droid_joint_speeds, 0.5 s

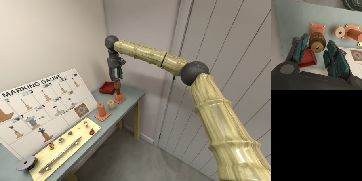R joints 104 5 96 73 101 101 -163, 776 196 212, 1 0 -100, -79 62 -1, 50. Torso joints 489. Base. Camera 139 7 536, 83 6 -56, 8 -100 0

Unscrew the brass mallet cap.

[0.13, 0.00, -0.20, 0.00, 0.18, -0.13, 1.41, 0.55, 0.002, 0.000, 0.000, 0.000]
